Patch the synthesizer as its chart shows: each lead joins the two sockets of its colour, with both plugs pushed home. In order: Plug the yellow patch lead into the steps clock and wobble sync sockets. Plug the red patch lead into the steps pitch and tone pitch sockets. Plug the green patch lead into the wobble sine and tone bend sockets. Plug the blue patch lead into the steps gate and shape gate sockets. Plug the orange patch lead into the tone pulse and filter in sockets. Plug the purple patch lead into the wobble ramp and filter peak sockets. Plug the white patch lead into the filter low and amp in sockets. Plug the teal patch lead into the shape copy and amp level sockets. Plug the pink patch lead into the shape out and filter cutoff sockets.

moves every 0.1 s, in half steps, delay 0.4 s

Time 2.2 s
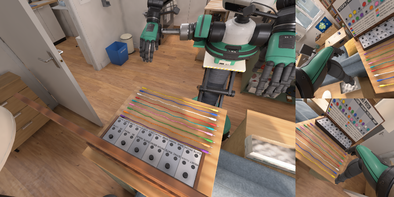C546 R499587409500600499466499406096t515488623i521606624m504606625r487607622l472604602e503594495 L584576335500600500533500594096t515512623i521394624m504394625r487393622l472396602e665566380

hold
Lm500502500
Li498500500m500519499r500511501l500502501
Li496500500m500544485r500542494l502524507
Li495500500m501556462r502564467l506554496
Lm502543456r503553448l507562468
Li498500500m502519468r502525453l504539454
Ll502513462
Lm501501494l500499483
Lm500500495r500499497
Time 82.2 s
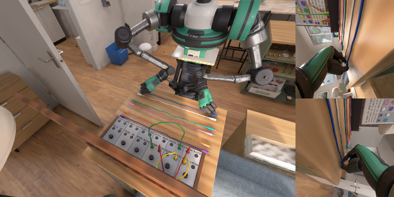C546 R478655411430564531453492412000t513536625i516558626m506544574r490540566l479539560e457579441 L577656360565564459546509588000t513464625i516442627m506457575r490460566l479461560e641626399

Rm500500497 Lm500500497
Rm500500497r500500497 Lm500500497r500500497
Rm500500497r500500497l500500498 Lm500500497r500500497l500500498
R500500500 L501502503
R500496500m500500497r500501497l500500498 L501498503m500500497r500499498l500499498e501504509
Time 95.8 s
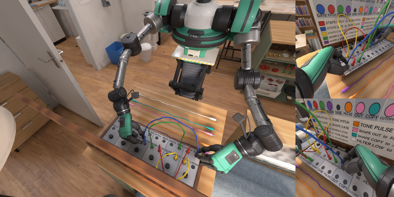C546 R483635315559579484471503404000t513537624i516557625m507544566r490542559l478541554e470584429 L540636299450576541565502576000t518462624i517445625m506456569r490460561l479460555e608612375

L500520504
L498518504
L498512504503500497500
L499504502
hold
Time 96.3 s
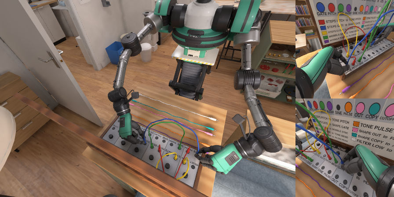C546 R483635315559579484471503404000t513537624i516557625m507544566r490542559l478541554e470584429 L540637299450576541565502576000t518463624i517446625m507456567r490459559l479460554e608612375

hold
Rt500509497i501493498r500500499l500500499 Lt500491497i501508497
Rt500507498i501494499m499500499 Lt500490497i501509497m499499499r500500499l500500499
Ri501495499 Lt501489497i502511497m500499498r500500498l500500498
Ri501494498 Lt500489496m500499498r500499497l500499498
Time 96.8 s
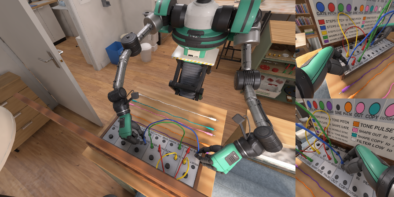C546 R482635315559579484471503404000t513537624i516557625m507544566r490542559l478541554e470584429 L540637299450576542565500576000t517463624i516445625m507456567r490458559l478459554e608612375

Rt501507498i501493497
Rt501506498i501494498 L499506502t499488496m500500498l500499499
Ri501495498m500500501
hold
R501504498l501500501
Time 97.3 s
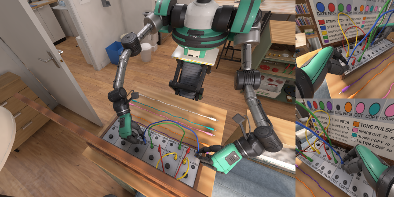C546 R482635315559579484471503404000t512537624i516557626m506544565r490542558l478541553e470584429 L540637299450576542565500576000t517462624i517446626m507455565r490458557l478459552e608612375

R499510497502500496500r500500501
R499514497t501507498i500494498
R500514500t501508498i501493498m500500499r499500500
R501508498t500504499i500497499r499500499l500500499
R500506500t502501500
Rt502501500i500498500
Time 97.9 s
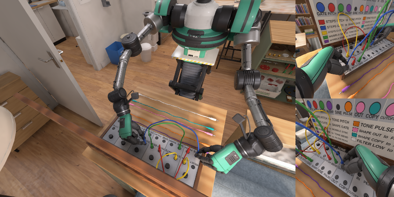C546 R482636315560578485471504404000t513537624i517557625m506544566r490542559l479541553e471585428 L540637299450576541565501576000t517462624i517445626m507455563r490457556l478458551e608612375

Rt502498501i500502501m500499509r500498508l501498507
R499500497t501501501i500499501
Rt501502501i500498501
hold
Rt500503499i500497499
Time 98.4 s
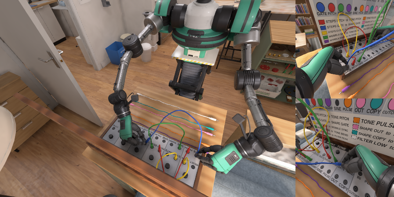C546 R483638315560578485471504404000t514541623i517553624m506544565r490542558l478541553e472586428 L540637299450576542565500576000t517462624i517445626m507455563r490457556l478458551e608612375

Rt501509497i501491497m500500498r500501498l500501498
Rm500500497r500500497l501500497
Rt501506499i501495499m500500497l501500497
Rt501505499m500500497r500500497l501500497
Ri501495498m500500497
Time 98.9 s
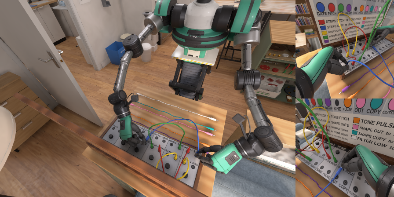C546 R483638315560578485471504404000t515541625i516553626m506543574r490540566l479539560e472586427 L540637299450576542565500576000t517462624i517445626m507455563r490457556l478458551e608612375

Ri501495498r500501498l500501499
Rt501505498m500500499
hold
R500498500 Li502512495
R500488500t500501499i500498499m500500501r500500501 L503504499t499492498i501508497m500500502r500501501l501501501
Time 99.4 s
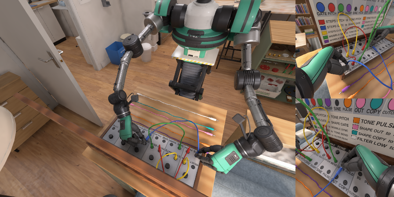C546 R483638315560578485471504404000t515542625i517553626m506543570r490540562l479539556e472586427 L540637299450576542565500576000t517462624i517445626m507455563r490457556l478458551e608612375

R500478500t500494500i499505500m500500503r500500502l500500502 L509500495t499500499i500499499m500503504r500501502l501503503
R500474500498496504500t500489500i499510500m500500505l500499503 L516492492t498506500i498493500m500501506r500503506l501502507
R504476502495490511500t500489500i499510500r500500502 L524482490t498507500i498492500r500502508l500501505
R507484505494482519500r500500502l500500502 L525470497m500500504l500500503
R508490508493478523500t500497500m500500501r500500502 L522462509500498500500t500503500m499500502r500499503l500500502
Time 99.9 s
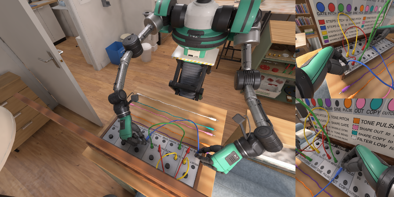C546 R483637315560578485471504404000t515542624i517553626m506543569r490541561l479540556e472586428 L540637299450576542565500576000t517462624i517446626m507455563r490457557l478458551e608612375

R508494508490476524500r500500502 L521462522i500499500m499500502r500500502
R507496505489476526500 L521466533502498501500m500500502
R507496505489476526500 L525474539504498500500m500500502l500500501
R510496506489476526500 L529482540506496500500m500500502
R508498508491476527500 L532488539506494500500m500500502
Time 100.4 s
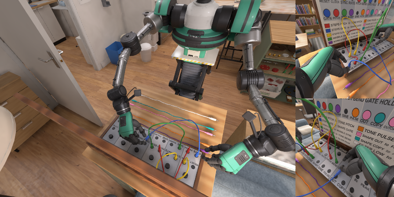C546 R483632316550586488484496401008t514530624i516563625m506544574r490540565l478539559e469582429 L546630299450577541564500577007t515469624i515437626m506457571r490460565l479461558e612613375

R508498508492474525500t500501500 L535494536508492501500
R508496508490474524500e495488502 L535498525510490502500
R508498506489476526500e493488506 L531500515513488501500
R508498506489476526500 L525500508514488502500
R510500508492476525500 L520502504514486502500
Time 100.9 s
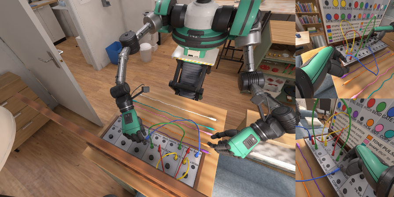C546 R485632317531594489507486401008t515530624i516563625m506544574r490540566l478539559e468581429 L553625308449575542561498579007t515469624i515437626m506457573r490460566l478461559e618619381

R508498508492476525500 L512500503513486501500
R508498508489476526500 L504498502513486501500
R508500508489476526500 L497498501513486501500
R508500508490476524500 L494496504513488501500
R508500508492476525500 L492492503513488501500
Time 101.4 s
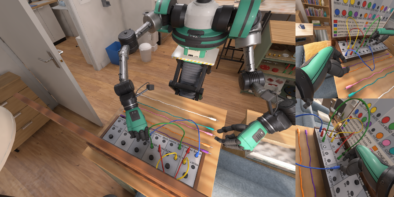C546 R486631319511598485533483407007t515531624i516563625m506544574r490540566l478539559e467579430 L560624312443570543551489585007t515469624i515437626m506457574r490460566l478461559e623623386

R508500508491476527500 L492490503513486501500
R507500509489476526500 L492490503511486500500
R507500509490476524500 L494490504511486500500
R507500509490476524500e493490501 L491486505513486501500
R508500508492476525500 L492486503513486501500
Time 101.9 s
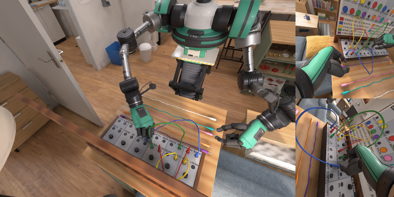C546 R487631320491597477557486419007t515531624i516563625m506544574r490540566l478539559e465578432 L560623313437564543540479589007t515469624i515437626m506457574r490460566l478461559e623624387

R506502507493480521500 L495488502510488502500
R504500506494486515500 L495488502506492500500
R503500503497492507500 L497494501504496500500
hold
hold
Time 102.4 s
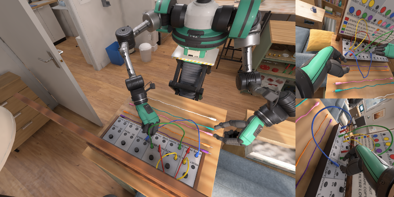C546 R489631322474590464576496435007t515531624i516563625m506544574r490540566l478539559e463576433 L557620314430559541528469591007t515469624i515437626m506457574r490460566l478461559e621625388

hold
hold
R499502502492500503500
R498502504484500507500
R498506506479502509500 L499498502
R498510506474502511500
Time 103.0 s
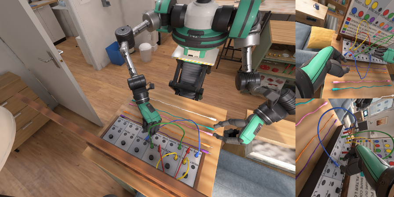C546 R489631322471587460581500441007t515531624i516563625m506544574r490540566l478539559e462576434 L557619314429557540524466591007t515469624i515437626m506457574r490460566l478461559e620625388

R500516504471500512500
R503522503471500512500
R503532503476500510500
R501536503484500507500
R497532501492500503500
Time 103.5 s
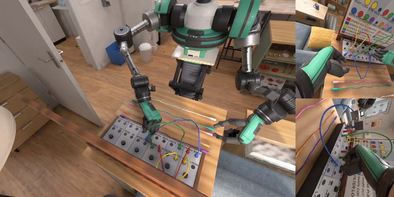C546 R488632322464578448580496440007t515531624i516563625m506544574r490540566l478539559e459577438 L556618314429557540524466591007t515469624i515437626m506457574r490460566l478461559e620625388

R500524500
R500512500
R500506500t502500500
hold
Rt504500500
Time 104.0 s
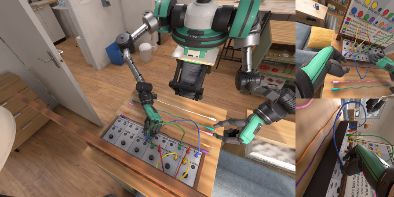C546 R488641323459564435580492441007t514531624i516563625m506544574r490540566l478539559e459590443 L556618314429557540524466591007t515469624i515437626m506457574r490460566l478461559e620625388

Rt504502500i500498500
Rt503504500i500496500
Ri500496500
Rt502504500i500495500
Rt502505500i500495500
Ri501494500
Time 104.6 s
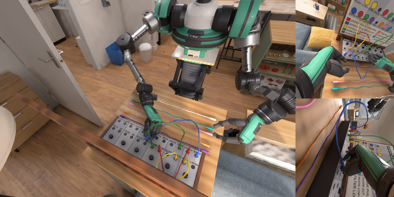C546 R488641323459564435580492441007t513531624i516563625m506544574r490540566l478539559e459590443 L556618314429557540524466591007t515469624i515437626m506457574r490460566l478461559e620625388

Rt503506500i501493500
Rt503502499
Rt503507498i501493497m500500499r500500499
Rt503511496i502489495m500500497r500500497l501500498
Rt503514495i502487494
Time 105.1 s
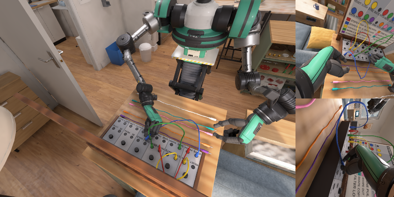C546 R489641323459564435580492441002t513534625i516557626m506543574r490540566l478539559e459590443 L557618314429557540524466591007t515469624i515437626m506457574r490460566l478461559e620625388

Rt503513496m500500497r500500497l501500497
Rm500500497r500500497
Rm500500497l501500498
Rm500500497r500500497l500500498
hold
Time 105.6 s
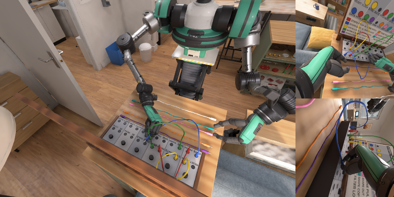C546 R489641322459564435581492441000t513536624i516556626m506544572r490540564l479539558e459590443 L557618314429557540524466591007t515469624i515437626m506457574r490460566l478461559e620625388

R497496501t502511497m500500497r500501497l500500498
R497482501
R502468505502504494500t502511497m500500497r500501498l500501498
R508464512503510486500t502508498i502492497m500500497r500501498l500501498
R511468515507514479500t502506498i501494498m500501498l500501499
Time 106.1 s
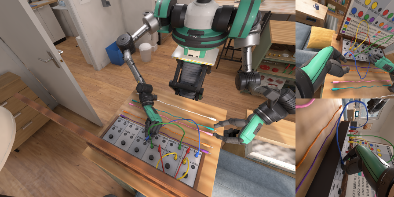C546 R489641322459564435581492441000t513536624i516556626m506544568r490540560l479540554e459590443 L557618314429557540524466591007t515469624i515437626m506457574r490460566l478461559e620625388

R508472512508518475500m500501500r499501500
R505476509510520472500m500500501r499501501l500500501e497494503
R504478506510522470500m500500502r500500502
R502478505510522472500
R503482508510520472500
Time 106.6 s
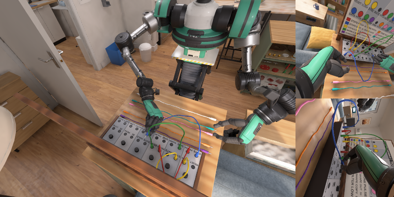C546 R490634325462571441574485435000t513534624i517555625m506544564r490542557l478541552e457588445 L556618314429557540524466591007t515469624i515437626m506457574r490460566l478461559e620625387

R501480507509520469500
R500482506509522469500
R501484507510522472500
R501486507510520472500
R501486507508520471500
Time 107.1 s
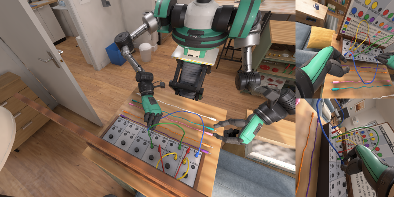C546 R492629328474585454554473420001t514534624i516555625m506545566r490542559l478541553e457588446 L556619314429557540524466591007t515469624i515437626m506457574r490460566l478461559e620625388

R501486509510522472500
R502486510510520470500
R501488507509520469500
R501490509510522472500
R501488509510522472500
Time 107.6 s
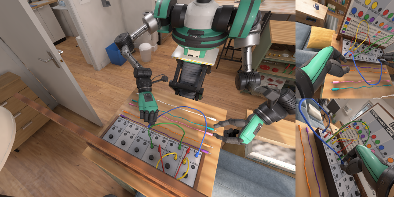C546 R492625330491593464528468409001t514534624i516555625m506545566r490542559l478541553e457590447 L556619314429557540524466591007t515469624i515437626m506457574r490460566l478461559e620625388

R501490509510520472500
R502492510510520472500e495500507
R501490509508520471500
R500492511509520469500
R502494512510522470500
